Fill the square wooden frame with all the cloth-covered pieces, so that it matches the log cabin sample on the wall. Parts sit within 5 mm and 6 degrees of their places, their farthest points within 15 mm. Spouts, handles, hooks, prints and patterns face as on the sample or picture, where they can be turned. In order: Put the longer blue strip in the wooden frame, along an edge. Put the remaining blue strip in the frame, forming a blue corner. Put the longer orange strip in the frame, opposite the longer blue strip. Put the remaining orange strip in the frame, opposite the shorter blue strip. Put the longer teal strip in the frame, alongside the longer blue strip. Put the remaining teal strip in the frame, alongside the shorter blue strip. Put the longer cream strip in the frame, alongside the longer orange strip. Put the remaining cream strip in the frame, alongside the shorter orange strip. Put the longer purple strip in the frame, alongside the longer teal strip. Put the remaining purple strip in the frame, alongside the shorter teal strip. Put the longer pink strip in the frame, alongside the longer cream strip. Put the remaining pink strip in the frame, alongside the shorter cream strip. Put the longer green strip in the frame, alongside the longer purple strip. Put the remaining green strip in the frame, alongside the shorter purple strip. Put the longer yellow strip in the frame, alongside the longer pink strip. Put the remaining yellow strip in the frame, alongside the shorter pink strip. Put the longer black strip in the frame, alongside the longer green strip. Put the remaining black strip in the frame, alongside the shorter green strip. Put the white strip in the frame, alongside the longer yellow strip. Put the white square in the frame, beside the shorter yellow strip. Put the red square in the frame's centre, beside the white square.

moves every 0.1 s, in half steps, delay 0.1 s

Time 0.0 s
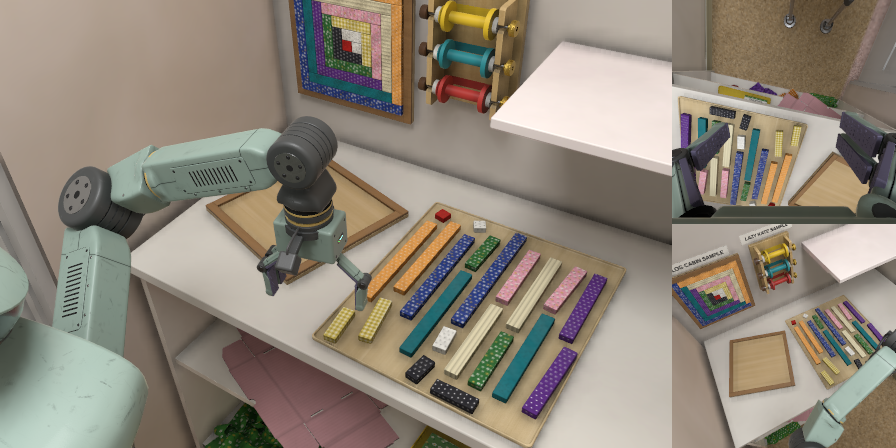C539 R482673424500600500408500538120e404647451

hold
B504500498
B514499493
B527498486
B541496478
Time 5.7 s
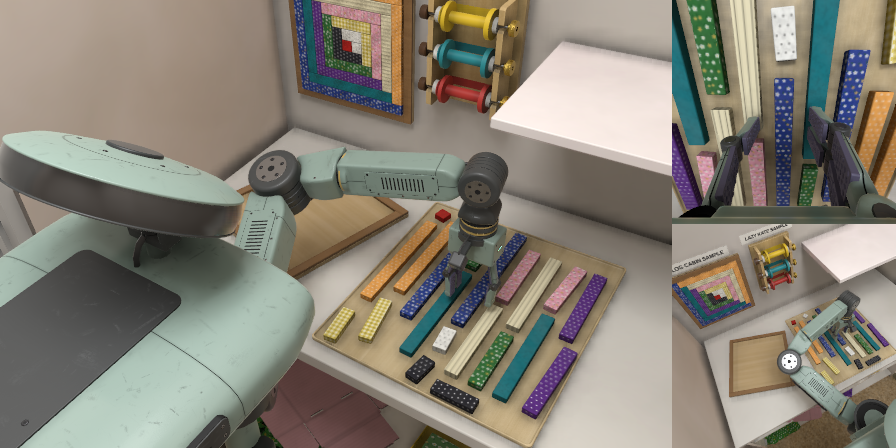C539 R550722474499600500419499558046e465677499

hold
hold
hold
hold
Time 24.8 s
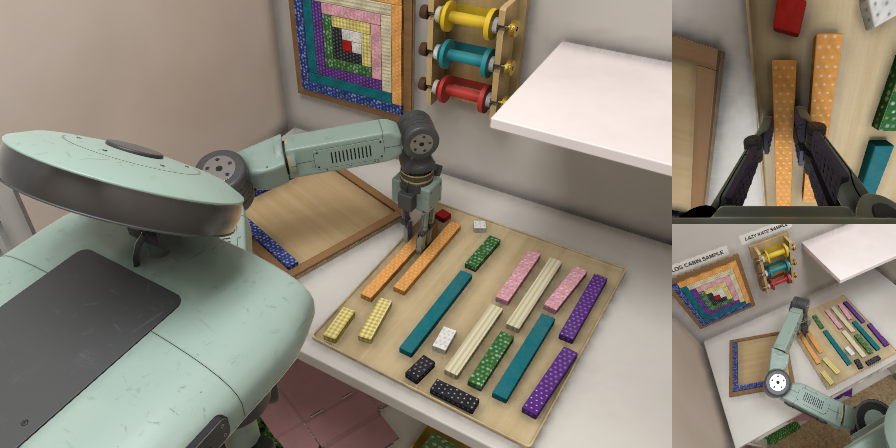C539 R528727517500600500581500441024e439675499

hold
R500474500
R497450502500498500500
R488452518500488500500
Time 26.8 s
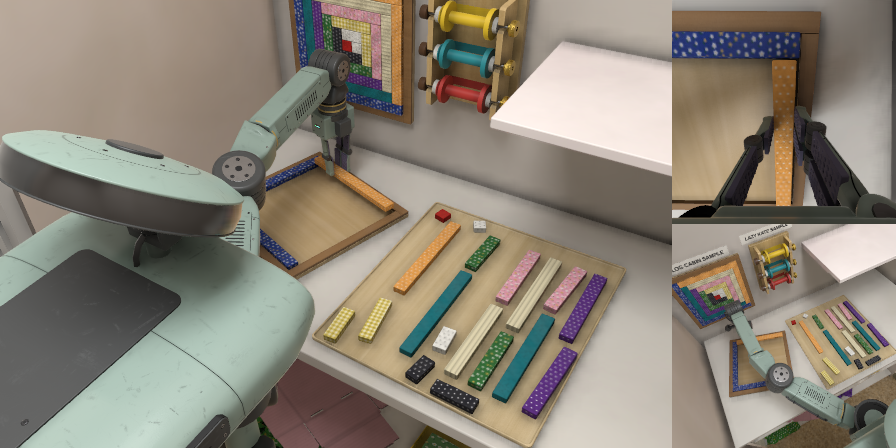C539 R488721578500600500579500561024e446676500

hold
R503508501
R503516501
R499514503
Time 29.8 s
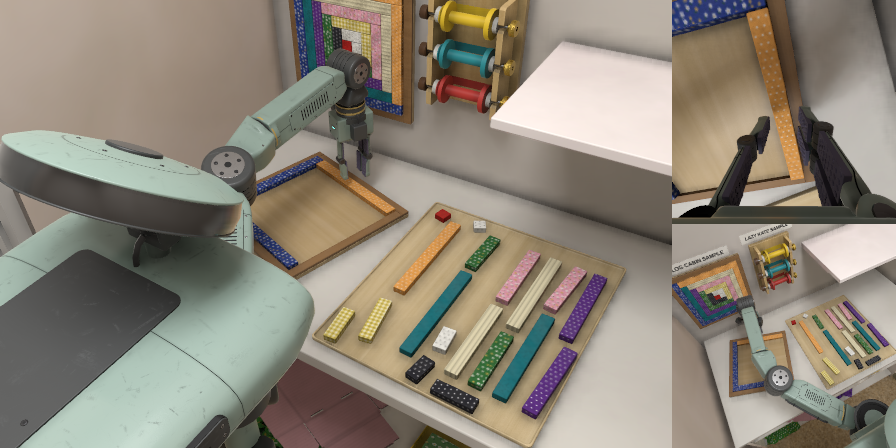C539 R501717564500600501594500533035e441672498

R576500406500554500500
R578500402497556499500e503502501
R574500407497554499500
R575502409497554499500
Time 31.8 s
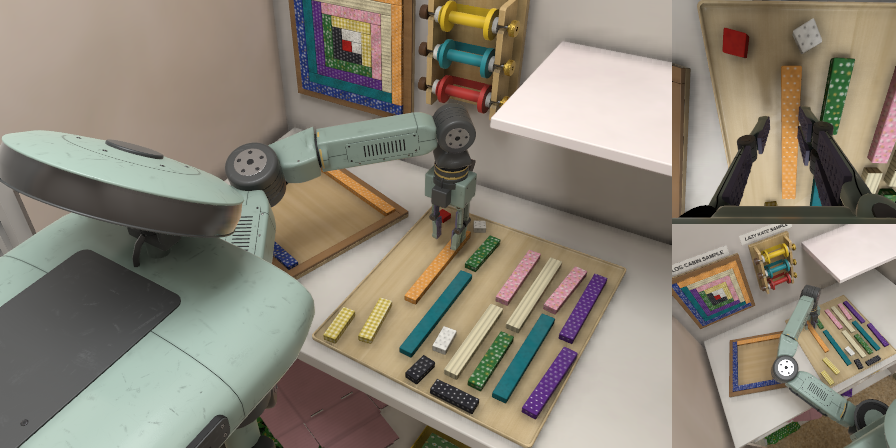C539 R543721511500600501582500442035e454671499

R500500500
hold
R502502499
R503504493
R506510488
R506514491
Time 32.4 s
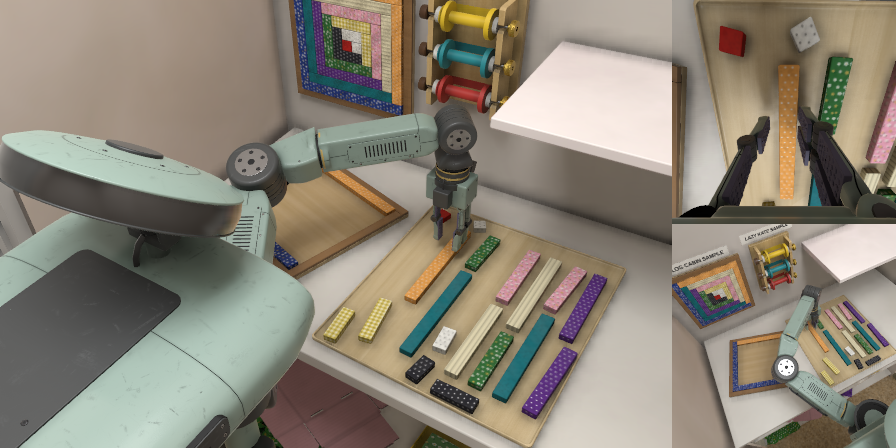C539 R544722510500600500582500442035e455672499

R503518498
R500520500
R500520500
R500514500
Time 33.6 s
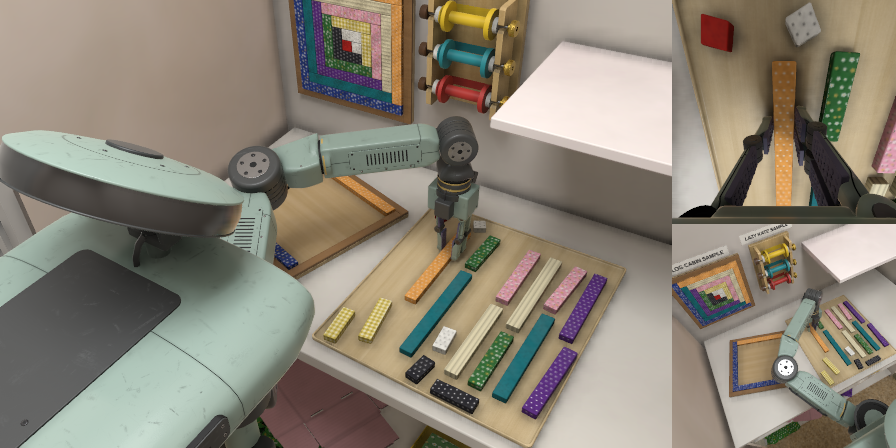C539 R544727510500600500582500442025e455674499

hold
hold
hold
hold
R500478500
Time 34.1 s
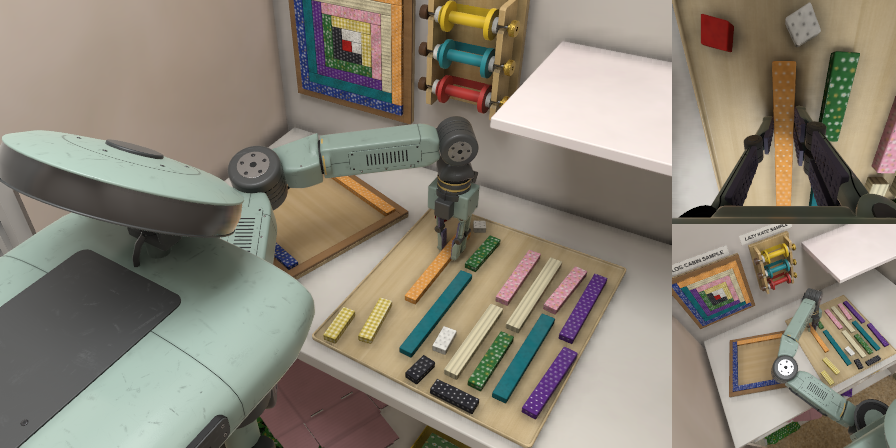C539 R544727510500600501582500442024e455674499

R498460501
R486464507500504500500
R465480517500506500500
R438482531500510500500
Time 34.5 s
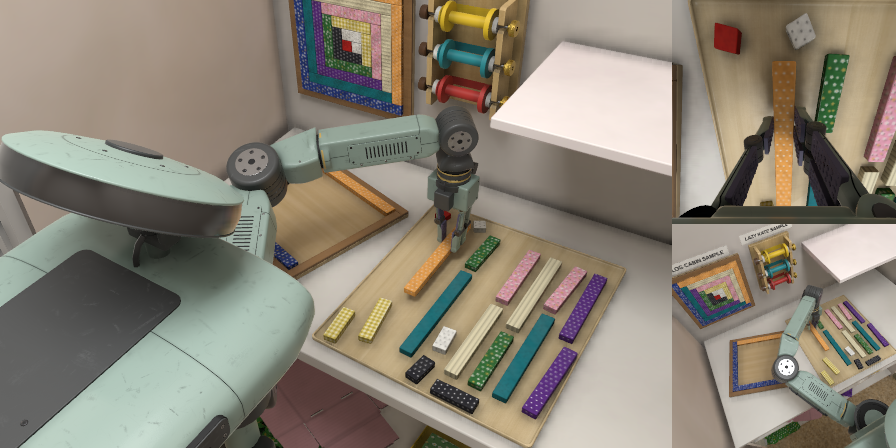C539 R541720511500600501580500440024e452671499

R419480541500516500500
R408486547502518499500
R402496548502518499500
R400500549500518500500
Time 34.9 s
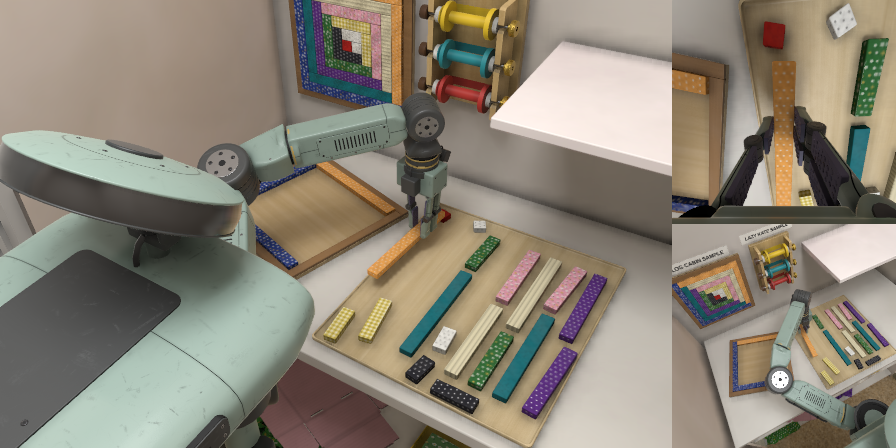C539 R525717519501600502574500432024e435671497

R402500548500518500500
R407504548500518500500e430522487
R421508540502516499500
R443512530502512499500
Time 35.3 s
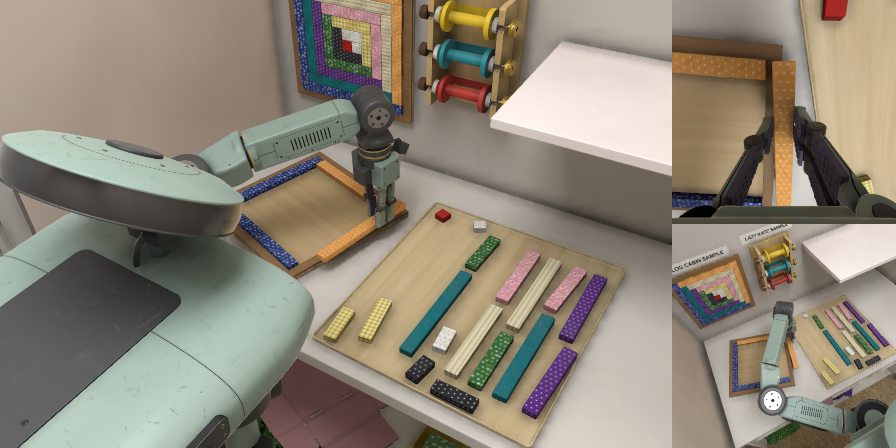C539 R505718529503600501564499423024e420675495

R460512520
R482508510501502502500
hold
hold
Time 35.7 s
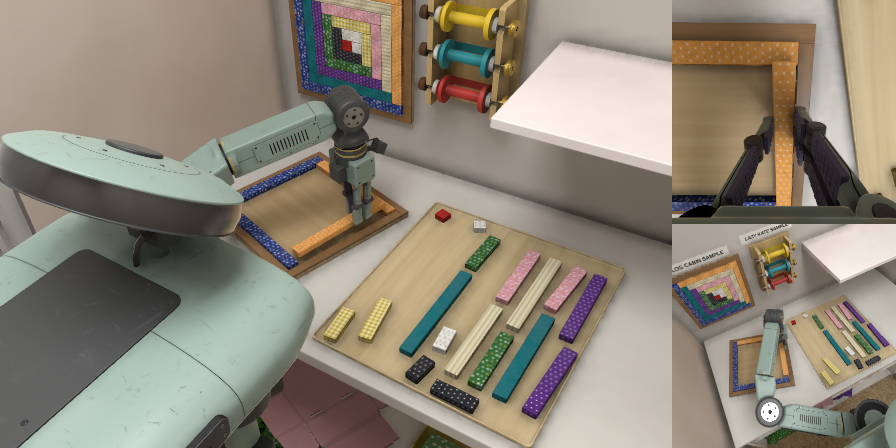C539 R498720533503600502561500421024e416677493

hold
R499508498
R499516498
R497514495
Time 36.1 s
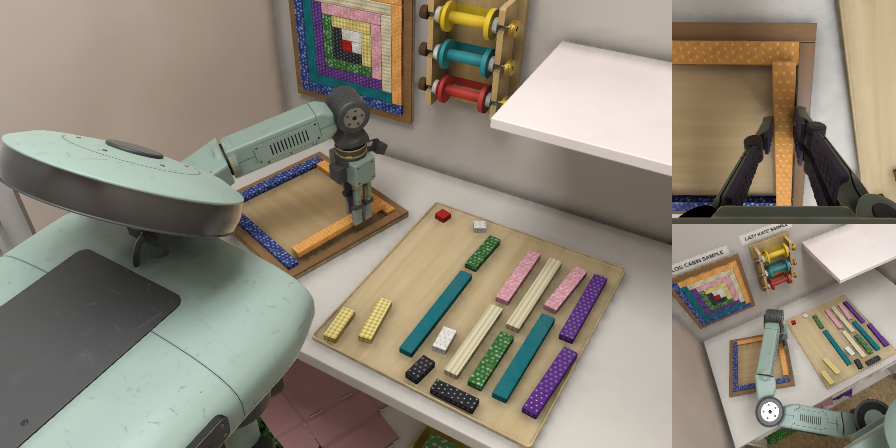C539 R498722533503600502561500420024e416678494

R494506495
R497512495497500502500
R502524496496500505500
R505522497498500504500
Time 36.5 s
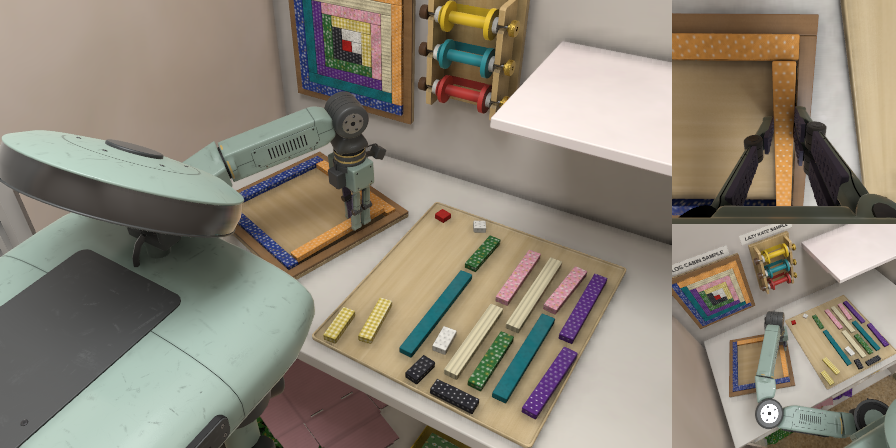C539 R497723532501600501560500420024e416678494

R505510497500500500500
hold
hold
hold
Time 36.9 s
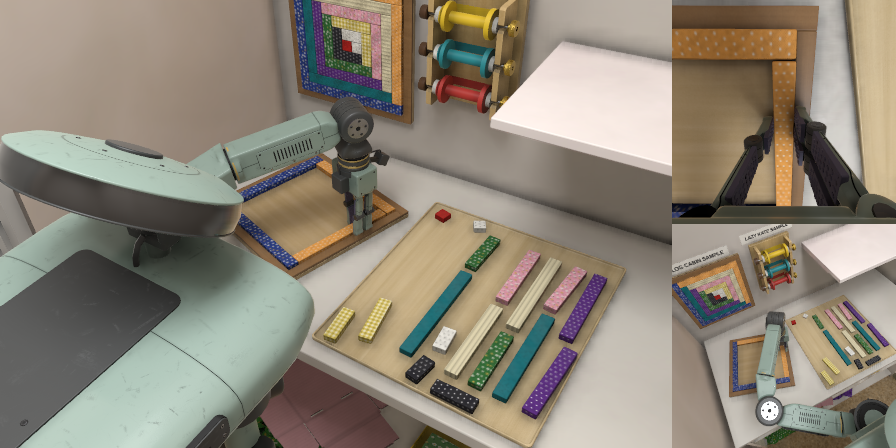C539 R498726531500600500560500420024e416679494

R500500500500500500511
hold
hold
hold
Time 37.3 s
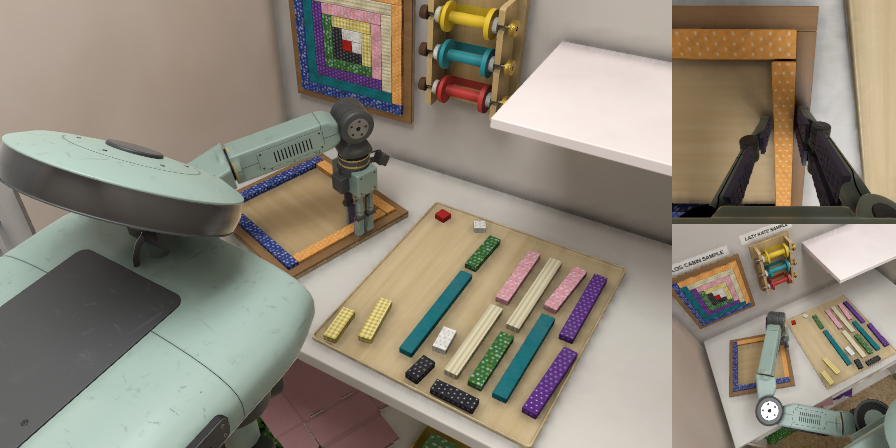C539 R498726531500600501561500420035e416679494

hold
hold
R500484500
R502466496
R513462484500498500500
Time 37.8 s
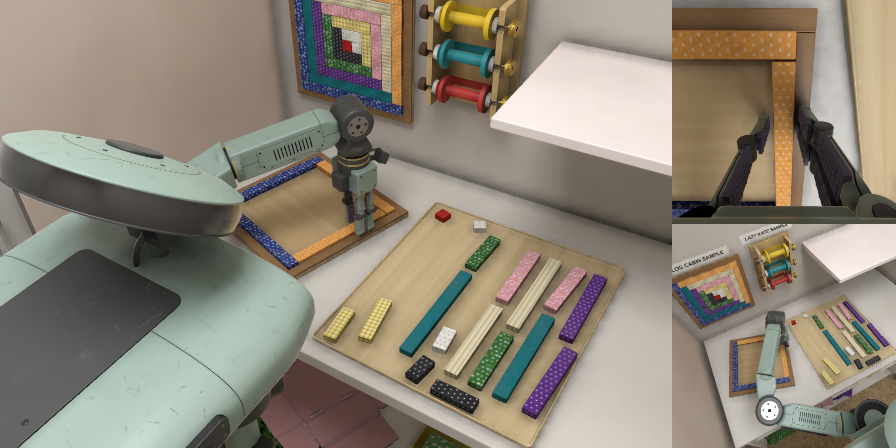C539 R498722531500600501560500420035e417677494

R526470467498494501500
R543482443498492501500
R560488425500488500500
R567494414500486500500
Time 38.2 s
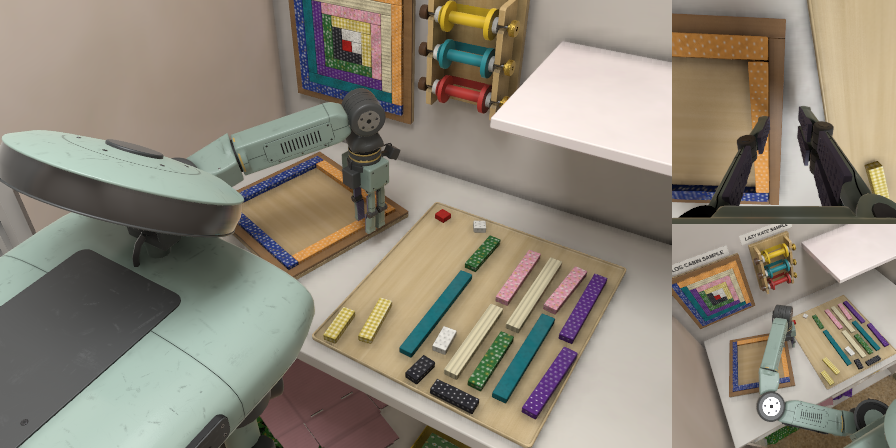C539 R507718520500600500565500424035e422673494

R570498408500486500500
R572504407499486498500
R573508405499484498500
R572508407499484498500
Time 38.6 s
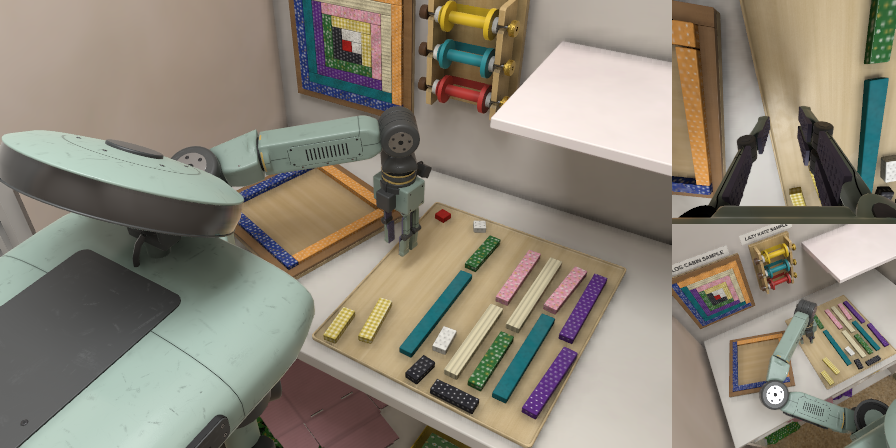C539 R522718501500600501573500432035e432668496

R570508408498486501500e569486505
R567504414500486500500e574506512
R560502425499488498500e571522514
R541506447499492498500e547516509
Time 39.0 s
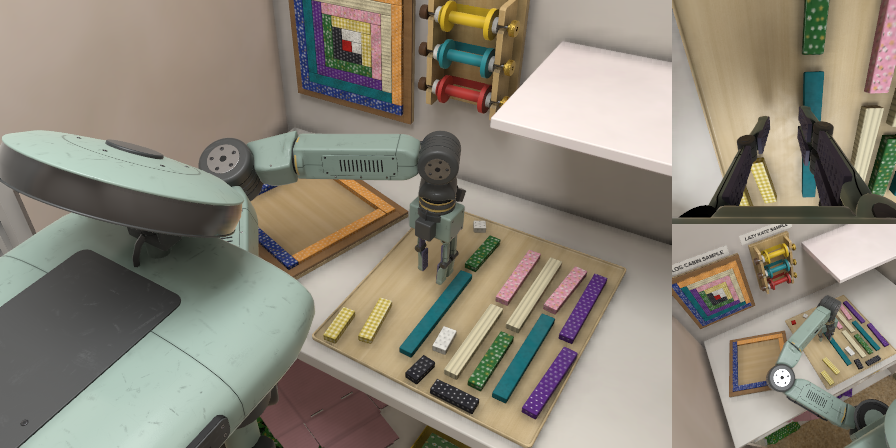C539 R536719483500600501580501439035e447668498

R527514465499494498500
R514512481
hold
hold
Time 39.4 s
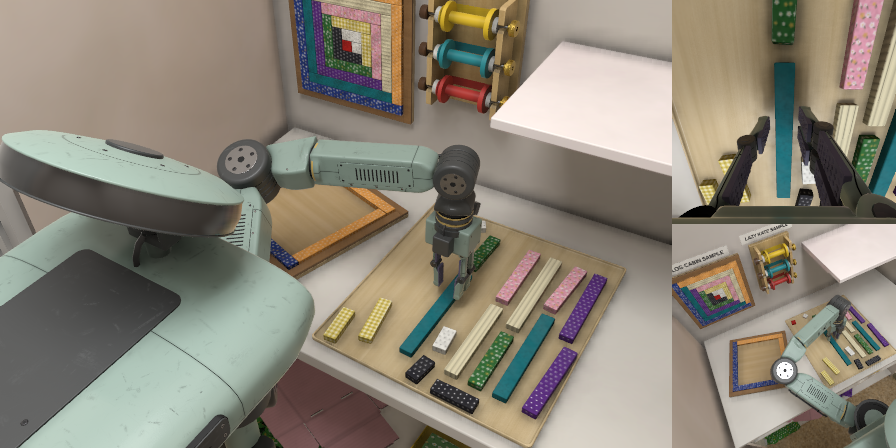C539 R539721477500600500581500442035e452669498

hold
R501512502
R501524502
R500528500
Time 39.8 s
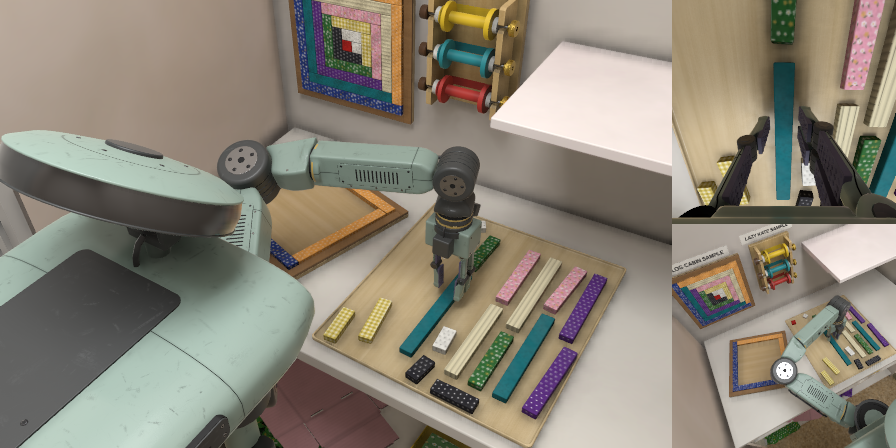C539 R539724478500600500581500442035e452670498

R500520500
R500512500
hold
hold
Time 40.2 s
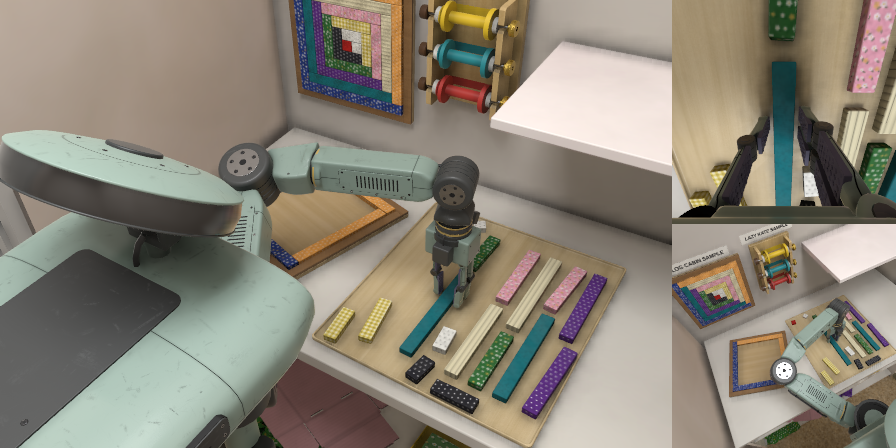C539 R540727478501600500581500442035e451671499

R500498500500500500479
hold
R500500500
hold
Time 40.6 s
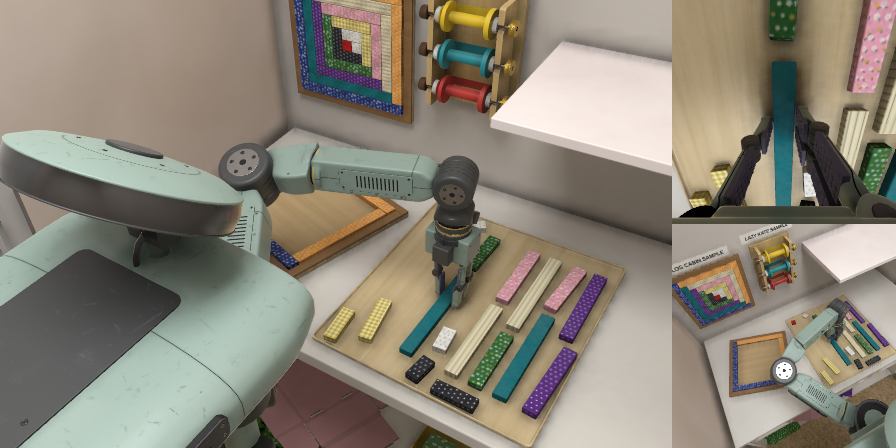C539 R540726478501600500581500442025e451671499

hold
hold
hold
hold
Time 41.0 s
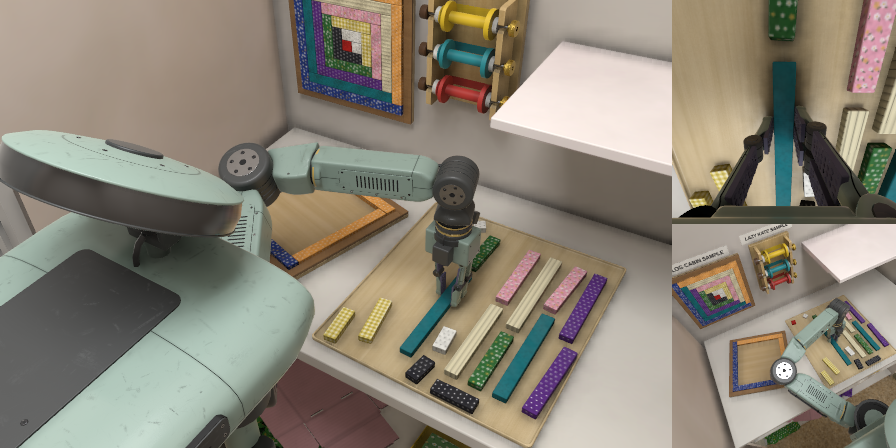C539 R540726478501600500581500442024e451671499

hold
hold
R500476500
R497454502
R482454513500494500500
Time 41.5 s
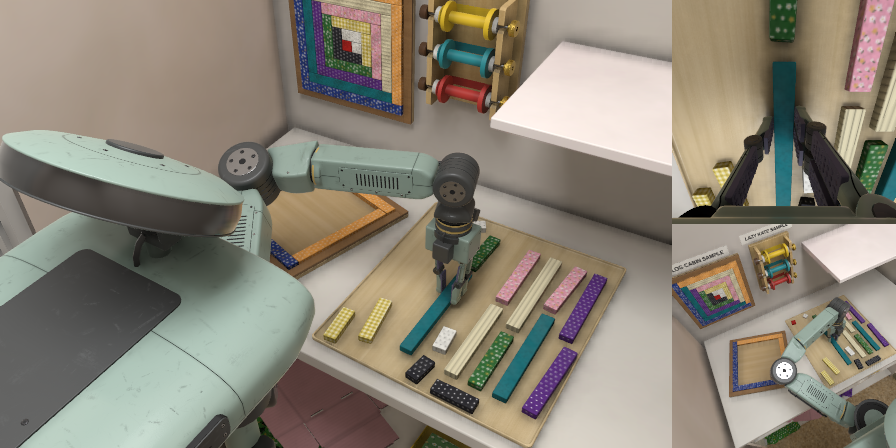C539 R539722478501600500581500442024e451669498

R462472526500486500500
R434488546500476500500
R413494560500466500500
R398496571500460500500
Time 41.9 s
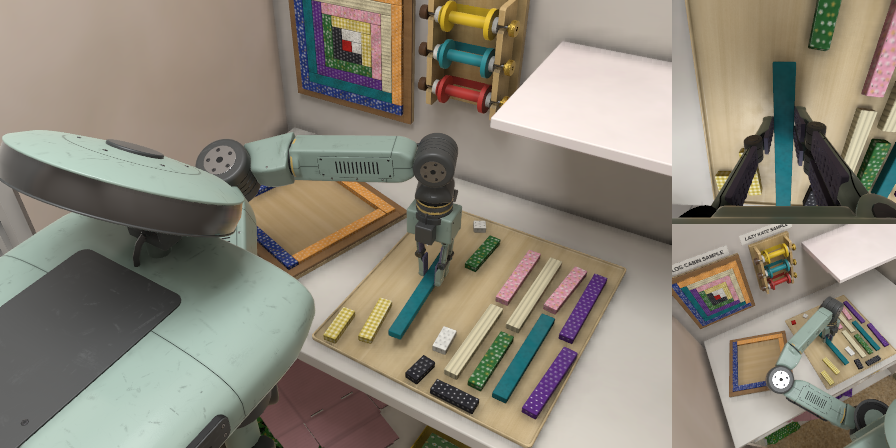C539 R527718487501600501590499456024e437668496

R393496574501460502500e394508476
R388498577501460502500
R390500576501460502500
R390500576501458502500
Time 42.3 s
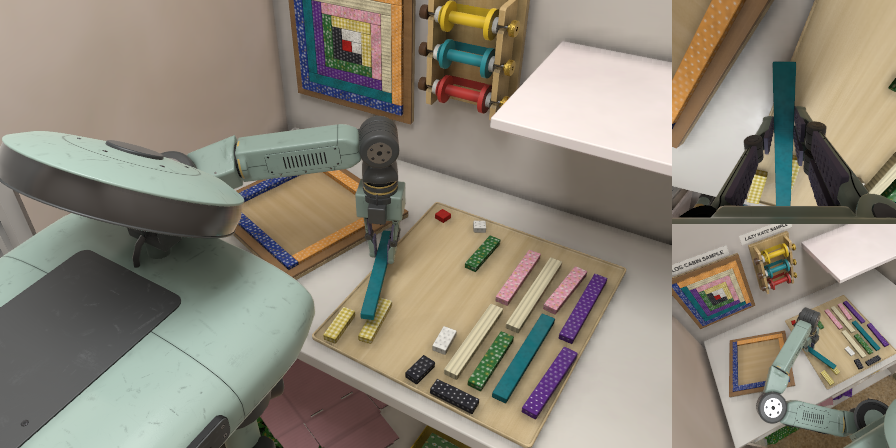C539 R503718503501600501599499484024e414669490

R392500575501458502500
R392500575501458502500
R388500577501458502500
R388500577501460502500
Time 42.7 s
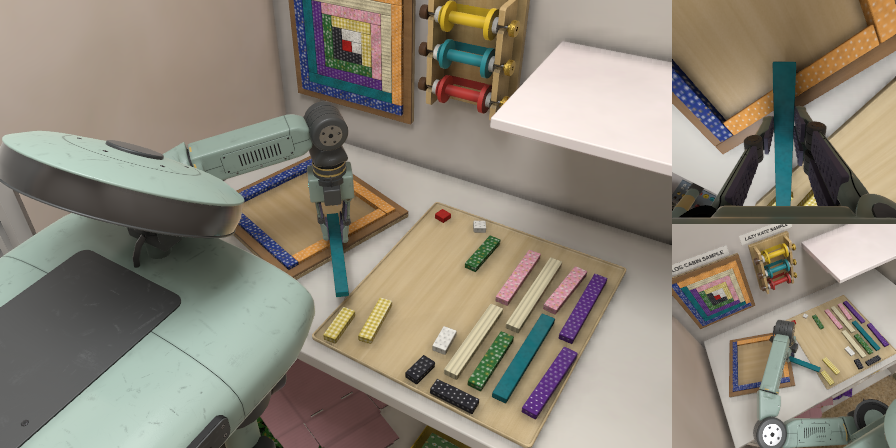C539 R477718521500600502598500519024e399670481

R390500576501460502500e454512469
R390500576503458501500
R393502574503460501500
R398504571501462502500
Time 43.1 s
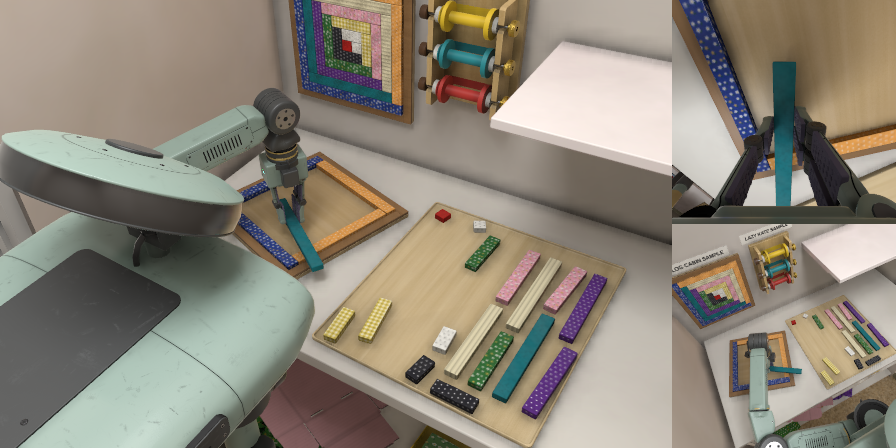C539 R457718535500600502590499543024e390673475

R413506560501468502500
R437508546501476502500
R460508530501484502500
R481506515
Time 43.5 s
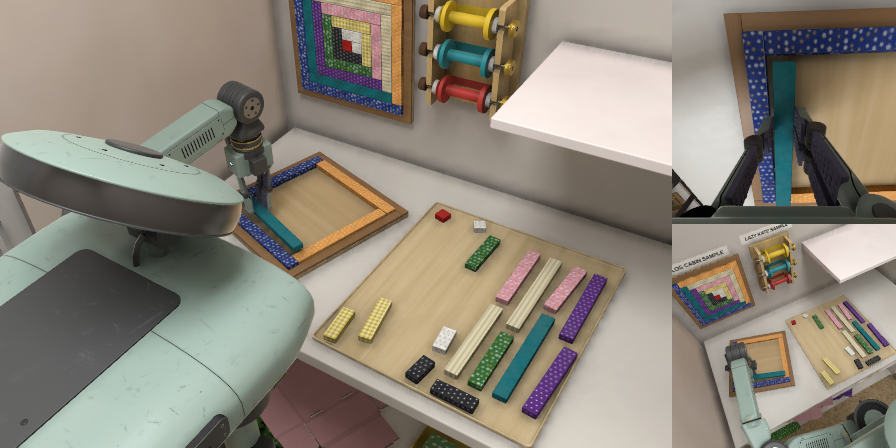C539 R442719545499600502580500560024e388674473

R495502503501498502500
hold
R502500499
R501502502
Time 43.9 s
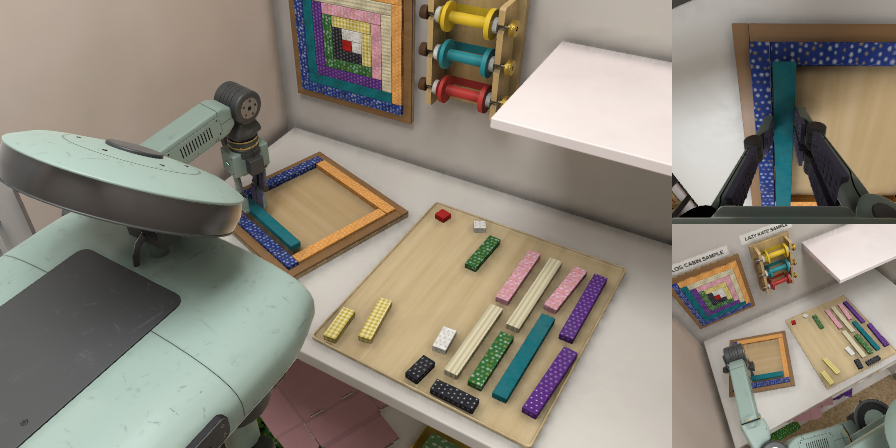C539 R442720545498600503580500561024e388673473

R501508502
R502516499
R504514495
R503508493
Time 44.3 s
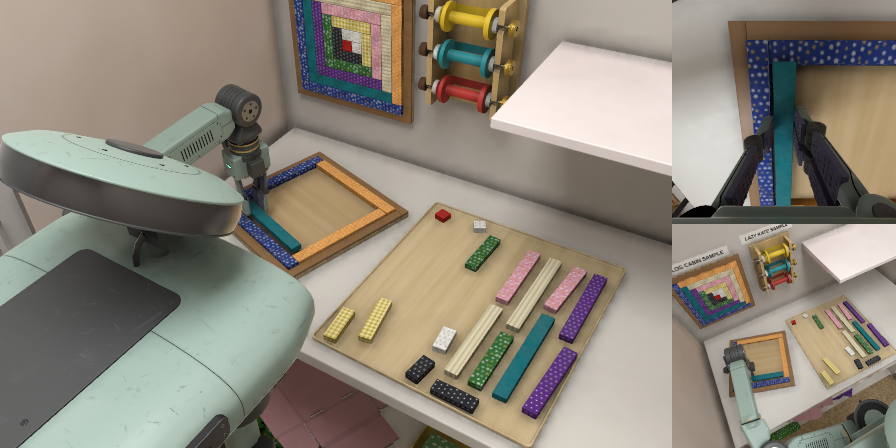C539 R442722545498600503580500560024e388674473

R501510494498500497500
R498516497495500496500
R493512497
R493504497
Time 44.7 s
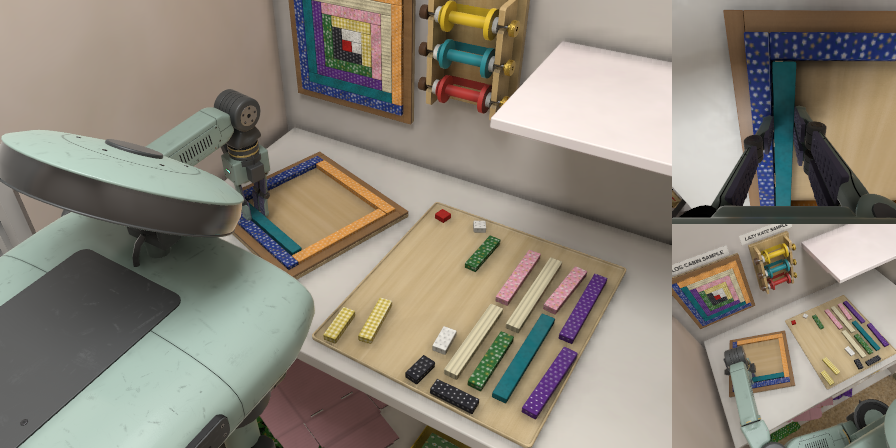C539 R442724544500600500580500560024e387676473

hold
hold
hold
R498502501500500500510
hold
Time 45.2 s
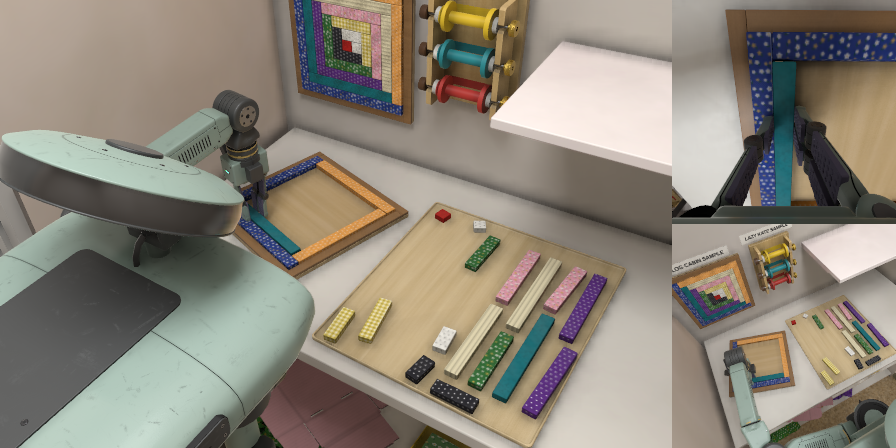C539 R441724544500600500580500561024e387676473

hold
hold
hold
hold
